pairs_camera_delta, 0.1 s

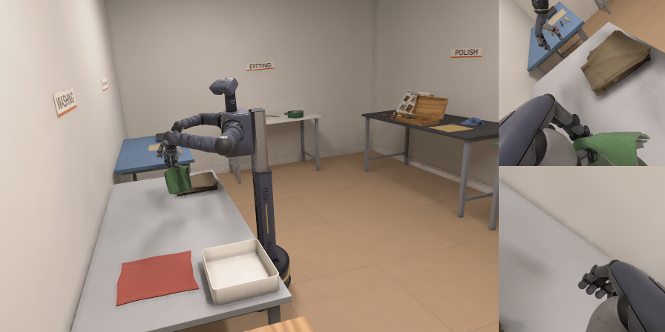R -572 -73 2516, 8 95 29, -98 12 -13, 65, tips 15 7 124, 21 87 125, 4 87 125, -13 87 121, -28 90 109. L -413 11 2020, 7 96 29, 28 26 -92, 5, tips 18 -30 125, 23 -51 126, 7 -50 126, -13 -48 121, -28 -49 109. Base. Camera 835, -8 -95 -29

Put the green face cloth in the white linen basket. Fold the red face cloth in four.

R: position x=+0 y=+0 z=+0 rotation rx=+0.0 ry=+0.0 rz=+0.1 | L: position x=+0 y=+0 z=+0 rotation rx=+0.0 ry=+0.1 rz=+0.0 grip=-5 thumb thumb_x=+1 thumb_y=-35 thumb_z=-15 index index_x=-4 index_y=+21 index_z=-10 middle middle_x=-1 middle_y=+10 middle_z=-5 ring ring_x=+0 ring_y=+0 ring_z=+0 little little_x=+0 little_y=+0 little_z=+0
